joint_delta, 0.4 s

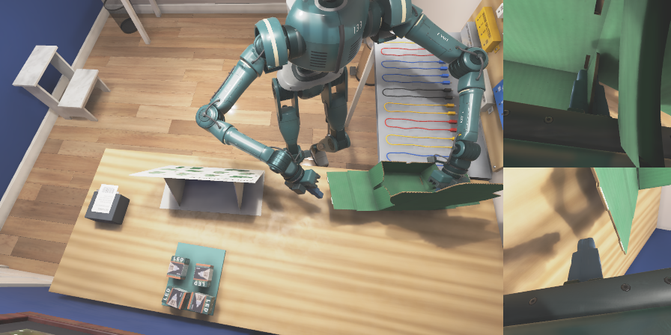R joints 54 58 -61 104 -101 47 -108, 537 -191 110, 48 53 -70, 36 61 71, 0. L joints 72 39 -91 65 -84 32 -170, 663 211 23, 53 -41 -74, 25 91 -33, 2. Torso joints 410. Base. Camera 787 -399 1035, -42 1 -91, 26 96 -11

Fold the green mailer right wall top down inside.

R509424480485416509575500 L513497476511459494540498 B500500500
